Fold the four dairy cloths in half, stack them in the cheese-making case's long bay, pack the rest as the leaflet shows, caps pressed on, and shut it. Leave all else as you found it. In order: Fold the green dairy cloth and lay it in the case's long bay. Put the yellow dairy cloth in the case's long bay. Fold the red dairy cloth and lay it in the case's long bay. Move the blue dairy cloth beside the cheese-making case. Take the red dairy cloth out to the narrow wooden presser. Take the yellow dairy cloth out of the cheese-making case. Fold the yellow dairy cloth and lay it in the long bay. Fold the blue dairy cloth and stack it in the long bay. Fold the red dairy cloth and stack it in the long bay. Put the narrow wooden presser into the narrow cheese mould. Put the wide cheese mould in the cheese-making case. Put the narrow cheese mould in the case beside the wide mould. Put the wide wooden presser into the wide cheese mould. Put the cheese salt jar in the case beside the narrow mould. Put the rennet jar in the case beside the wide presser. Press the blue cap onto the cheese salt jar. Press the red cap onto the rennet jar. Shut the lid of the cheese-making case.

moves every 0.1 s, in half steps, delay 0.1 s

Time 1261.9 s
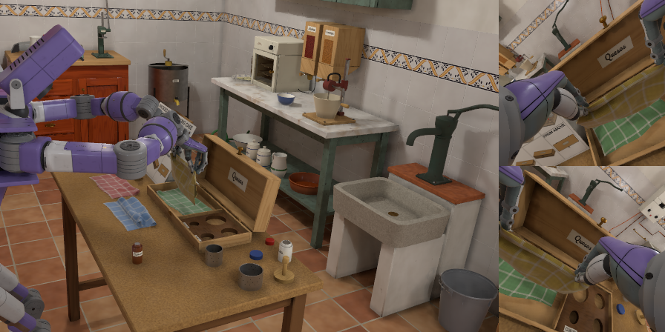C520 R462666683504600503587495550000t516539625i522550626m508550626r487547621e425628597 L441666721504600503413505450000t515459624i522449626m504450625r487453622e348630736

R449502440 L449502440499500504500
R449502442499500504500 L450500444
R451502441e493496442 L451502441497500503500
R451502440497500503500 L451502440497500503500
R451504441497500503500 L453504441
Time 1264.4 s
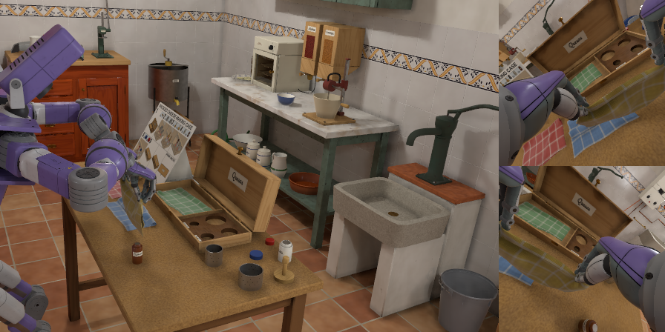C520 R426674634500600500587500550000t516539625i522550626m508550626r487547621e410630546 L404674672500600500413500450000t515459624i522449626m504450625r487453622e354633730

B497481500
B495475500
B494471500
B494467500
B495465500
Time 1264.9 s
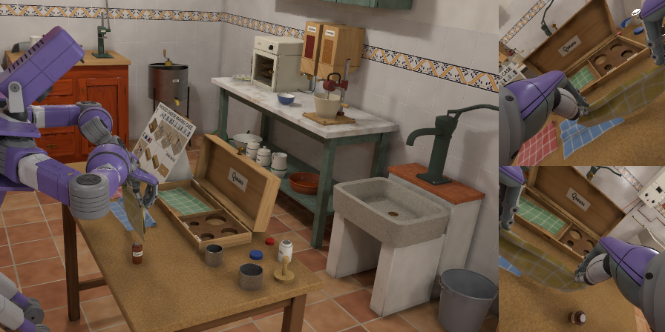C520 R430674622500600500587500550000t516539625i522550626m508550626r487547621e414630536 L408674661500600500413500450000t515459624i522449626m504450625r487453622e358633720

B494464500
B494466500
B494468500
B495471501
B496476501
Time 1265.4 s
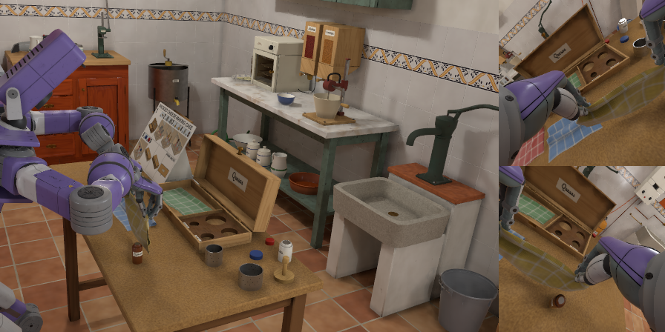C520 R436674605500600500587500550000t516539625i522550626m508550626r487547621e420630518 L415674643500600500413500450000t515459624i522449626m504450625r487453622e364633703

B497481500
B498487500
B499493500
hold
hold
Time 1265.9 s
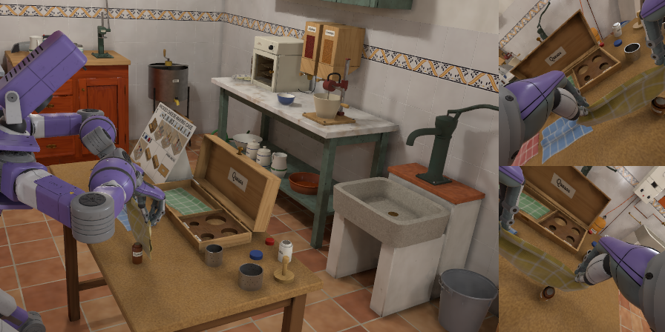C520 R439674598500600500587500550000t516539625i522550626m508550626r487547621e423630510 L417674636500600500413500450000t515459624i522449626m504450625r487453622e367633694

R501500502
hold
hold
hold
hold
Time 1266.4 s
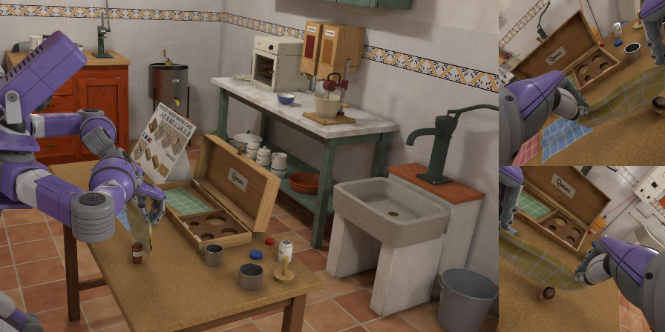C520 R439674598500600500587500550000t516539625i522550626m508550626r487547621e423630510 L417674636500600500413500450000t515459624i522449626m504450625r487453622e367633694

hold
hold
hold
hold
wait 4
R500506500 L500506500
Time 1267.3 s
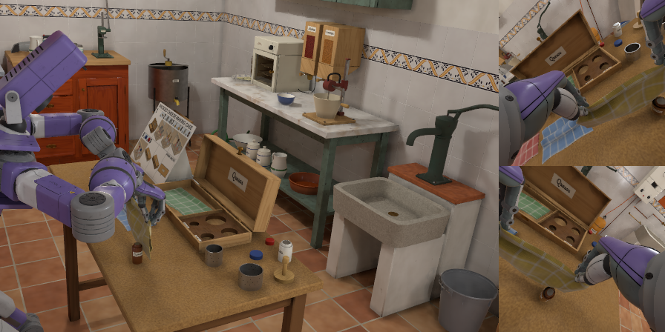C520 R439674598500600500587500550000t516539625i522550626m508550626r487547621e423630510 L417674636500600500413500450000t515459624i522449626m504450625r487453622e367633694

R500514500 L500514500
R502524499 L502524501
R505528503 L503528503
R511526507 L511526507
R518524511 L517524509
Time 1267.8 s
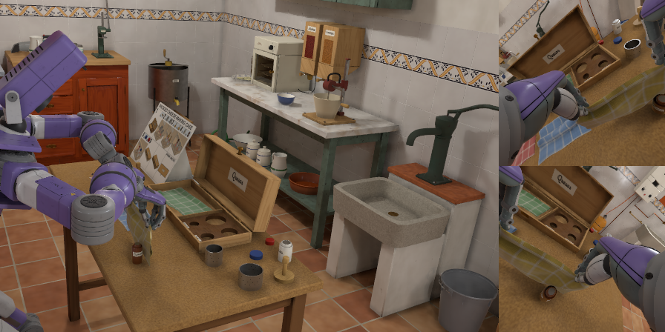C520 R440679599500600500587500550000t516539625i522550626m508550626r487547621e423632510 L418679637500600500413500450000t515459624i522449626m504450625r487453622e367635694

R522522512 L520524513
R525522513 L524522516
R525522515 L525522515
R524522516 L525522515
R523524514 L523524514
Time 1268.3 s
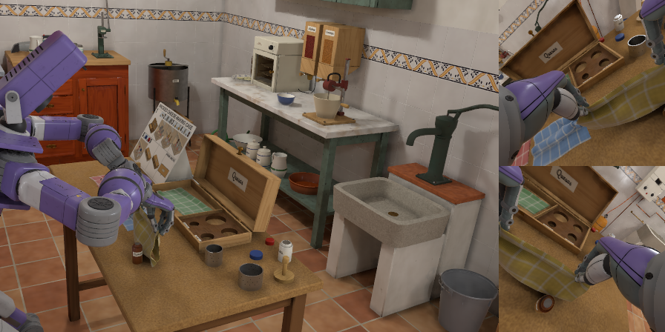C520 R446685602500600500587500550000t516539625i522550626m508550626r487547621e425635513 L424685640500600500413500450000t515459624i522449626m504450625r487453622e366638695

R523526514 L523524514e498504501
R522526512 L522524512
R520526513 L522526512
R520526513 L520528513
R522526512 L520526513
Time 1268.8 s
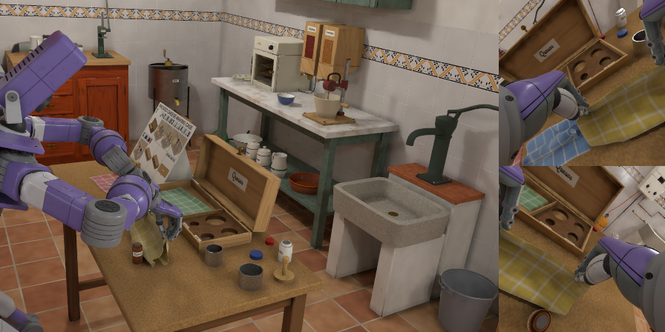C520 R452692606500600500587500550000t516539625i522550626m508550626r487547621e427638517 L430692644500600500413500450000t515459624i522449626m504450625r487453622e365641695

R522526512 L520526513
R520526513 L521526515
R520526513 L521526515
R521526515e507506517 L520526513
R522526512e507504517 L520526513
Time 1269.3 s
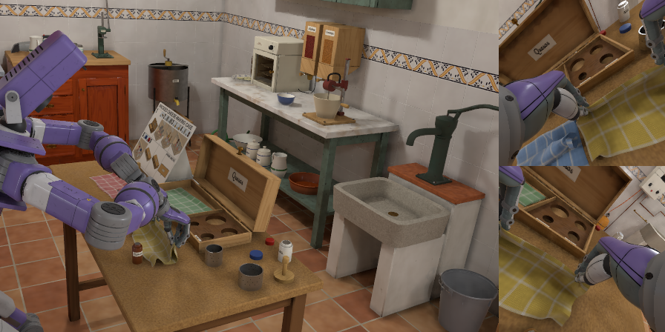C520 R458699609500600500587500550000t516539625i522550626m508550626r487547621e429642521 L436699648500600500413499450000t515459624i522449626m504450625r487453622e365644694

R522526512 L522528512
R520528513 L520528513501500498500
R518528511501500498500 L518526511
R515526510503500495500 L515524510501500496500e503506495
R512522507 L512522507503500495500
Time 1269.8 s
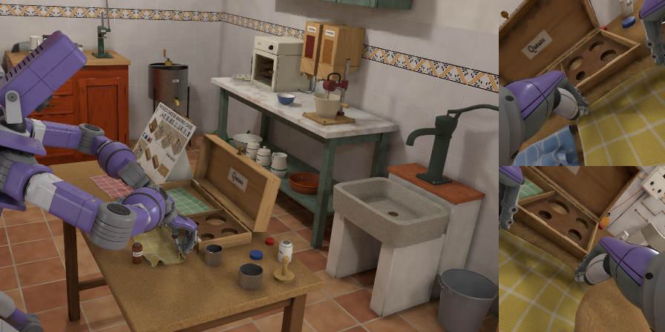C520 R463707612501600501587499550000t516539625i522550626m508550626r487547621e430644526 L441706651501600500413501450000t515459624i522449626m504450625r487453622e366648692

R508516506501500498500 L510516505
R505512503501500498500 L506512505
R504506501
hold
L500504500
